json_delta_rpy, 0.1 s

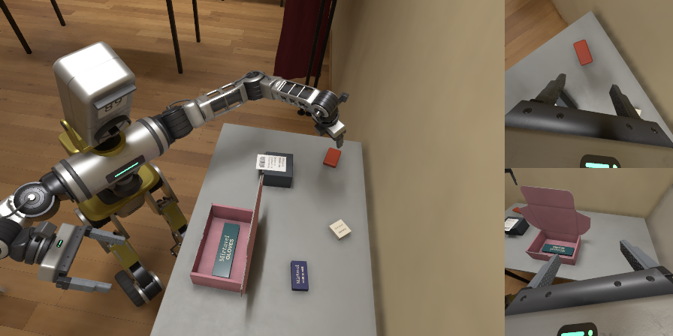R 353 -170 327, 65 60 -46, 74 -63 23, 110. L 418 594 236, 3 44 -90, 97 -21 -7, 82. Base. Camera 742 -166 977, -43 48 -77, 72 70 3

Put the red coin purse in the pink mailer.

{"left": {"position": {"x": 1.0, "y": 16.6, "z": -14.3}, "rotation": {"roll": 0.3, "pitch": -0.5, "yaw": 4.3}}}
